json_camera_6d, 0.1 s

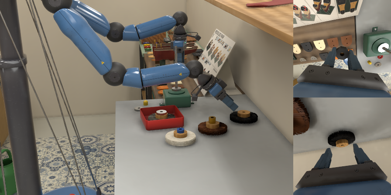R 355 27 1805, 73 63 25, -6 -32 95, 68. L 169 -171 2173, 4 95 32, -28 31 -91, 38. Base. Camera 682, -4 -95 -32
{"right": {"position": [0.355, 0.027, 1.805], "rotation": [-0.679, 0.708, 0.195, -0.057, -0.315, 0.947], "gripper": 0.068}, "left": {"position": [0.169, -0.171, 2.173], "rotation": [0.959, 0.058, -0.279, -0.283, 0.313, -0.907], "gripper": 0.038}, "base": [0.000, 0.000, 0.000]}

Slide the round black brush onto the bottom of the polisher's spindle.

{"right": {"position": [0.370, 0.035, 1.808], "rotation": [-0.680, 0.707, 0.194, -0.057, -0.315, 0.947], "gripper": 0.068}, "left": {"position": [0.170, -0.170, 2.173], "rotation": [0.959, 0.058, -0.279, -0.283, 0.312, -0.907], "gripper": 0.028}, "base": [0.000, 0.000, 0.000]}
